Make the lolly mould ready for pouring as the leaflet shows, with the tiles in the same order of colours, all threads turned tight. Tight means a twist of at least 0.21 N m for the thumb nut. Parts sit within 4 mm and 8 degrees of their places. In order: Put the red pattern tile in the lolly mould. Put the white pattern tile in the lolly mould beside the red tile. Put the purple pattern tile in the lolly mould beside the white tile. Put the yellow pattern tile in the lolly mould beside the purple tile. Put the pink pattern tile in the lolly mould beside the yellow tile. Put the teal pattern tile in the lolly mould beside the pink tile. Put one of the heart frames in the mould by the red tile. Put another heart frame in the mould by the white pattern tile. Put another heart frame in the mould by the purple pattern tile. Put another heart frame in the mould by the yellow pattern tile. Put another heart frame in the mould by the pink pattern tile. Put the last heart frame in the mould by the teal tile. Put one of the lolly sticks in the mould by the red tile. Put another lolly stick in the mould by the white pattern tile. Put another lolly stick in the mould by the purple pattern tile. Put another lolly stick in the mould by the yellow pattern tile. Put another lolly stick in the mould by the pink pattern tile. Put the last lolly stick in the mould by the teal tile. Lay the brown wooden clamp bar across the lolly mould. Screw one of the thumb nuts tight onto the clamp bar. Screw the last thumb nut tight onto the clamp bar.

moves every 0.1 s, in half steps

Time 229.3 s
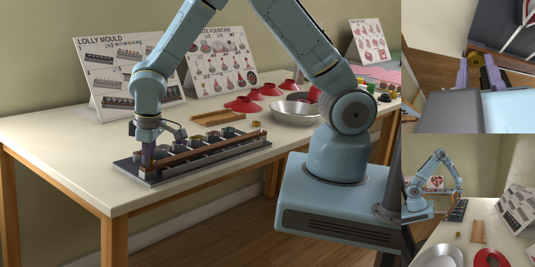C520 R476617508501600500536500593027e526502512

R489500509500608500500
R491500511500606500500
R492500513500608500500
R494500513500610498500
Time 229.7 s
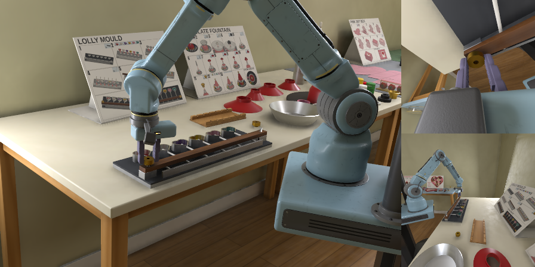C520 R474617510500600500593500536027e525503504

R498500514500606498500
R500500514500608500500
R502500514500606498500
R505500513500608498500
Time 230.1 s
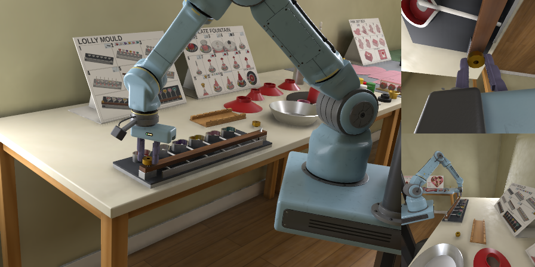C520 R474618512500600499594500466027e525505496

R507500511500606500500
R509500509500608500500
R511500505500610498500
R512500503500608500500e503516456
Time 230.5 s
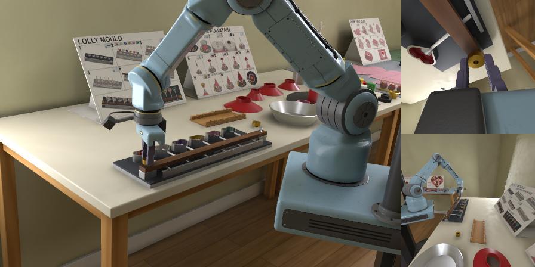C520 R476618514500600499529499404027e526508486

R510500499500608500500e503518456
R510500497500608500500
R509500495500598500500
R507500495500578500500
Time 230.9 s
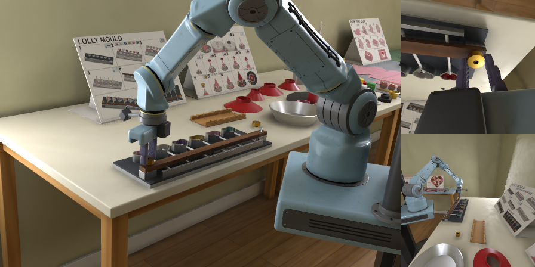C520 R478618514500600500452500413027e527513476

R502500496500552500500
R500500496500526500500
R498500498500506500510
hold
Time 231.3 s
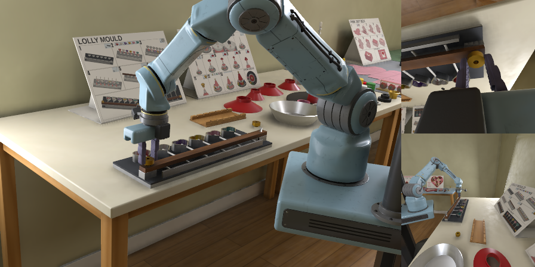C520 R479618514499600500432500427027e528515472

hold
hold
hold
hold
R498500500500492500500
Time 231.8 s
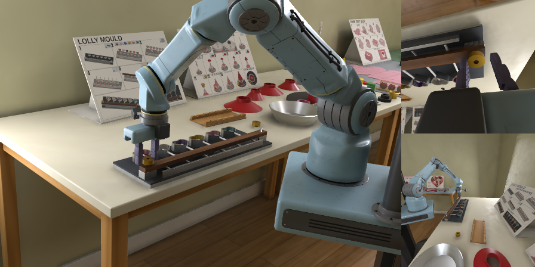C520 R479618514500600500432500427037e528515472

R500500504500482500500
R495500505500452500500
R493502507500422500500
R489502507498402500500
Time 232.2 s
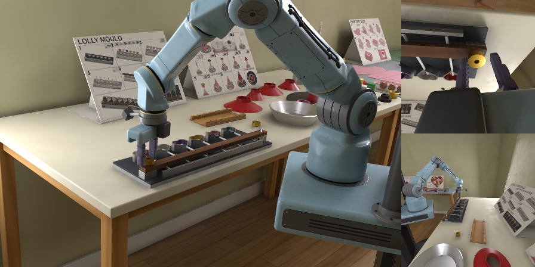C520 R478618515500600500460500408037e527512477

R485500504498394500500
R484498500500390500500
R484500496500390500500
R485500492500390500500
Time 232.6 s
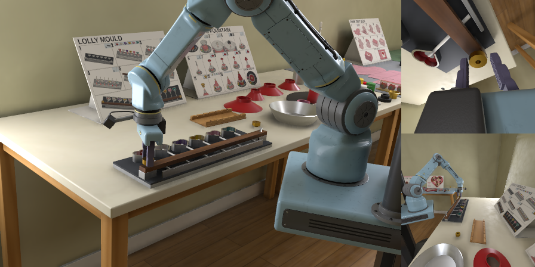C520 R475618515500600500531500405037e525508489

R489500493500392500500
R491498489500392500500
R491498487500392500500
R496500483500392500500
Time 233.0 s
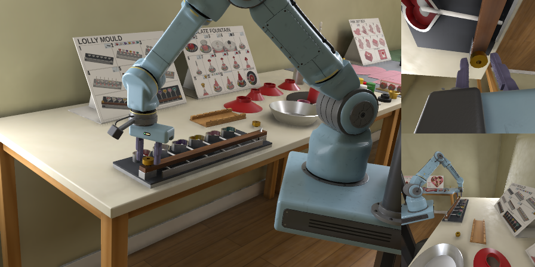C520 R473618513500600500595500469037e525505497

R500500484500388500500
R504500484500390500500
R506502485500392500500
R510500485500392498500
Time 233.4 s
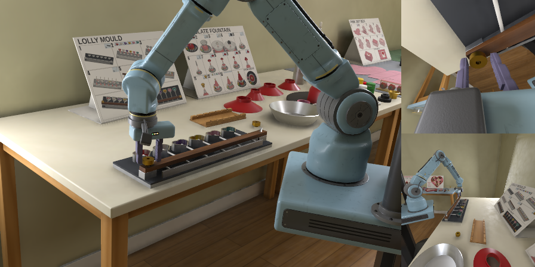C520 R473618509500600500591500542037e525503505

R511500489500390500500
R513500491500390500500
R515500494500390500500
R517500496500392500500
